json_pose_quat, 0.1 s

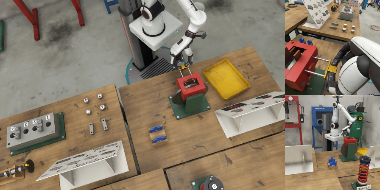R 495 -130 257, 44 -21 -87, -43 -90 0, 5, tips 24 46 154, 26 83 156, 9 61 93, -14 58 83, -30 58 75. Camera 1025 -675 1440, -42 19 -89, 63 76 -14
{"arm": {"position": [0.495, -0.130, 0.257], "rotation": [0.053, 0.944, -0.213, 0.246], "gripper": 0.005, "thumb": [0.024, 0.046, 0.154], "index": [0.026, 0.083, 0.156], "middle": [0.009, 0.061, 0.093], "ring": [-0.014, 0.058, 0.083], "little": [-0.030, 0.058, 0.075]}}

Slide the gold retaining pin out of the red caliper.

{"arm": {"position": [0.477, -0.122, 0.256], "rotation": [0.052, 0.945, -0.214, 0.242], "gripper": 0.000, "thumb": [0.026, 0.061, 0.148], "index": [0.028, 0.069, 0.149], "middle": [0.009, 0.062, 0.090], "ring": [-0.014, 0.058, 0.082], "little": [-0.030, 0.059, 0.073]}}
